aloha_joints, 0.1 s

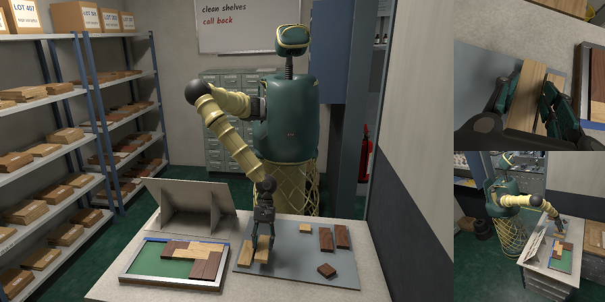R joints 116 25 34 107 67 42 101, 802 -161 87, 44 -7 -90, -17 -99 0, 48. Torso joints 756. Base. Camera 1777 -173 860, -93 -10 -36, -9 99 -5
[2.027, 0.442, 0.591, 1.865, 1.172, 0.726, 1.771, 0.43, 0.756, 0.000, 0.000, 0.000]

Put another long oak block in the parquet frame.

[2.088, 0.480, 0.580, 1.868, 1.262, 0.768, 1.767, 0.34, 0.756, 0.000, 0.000, 0.000]
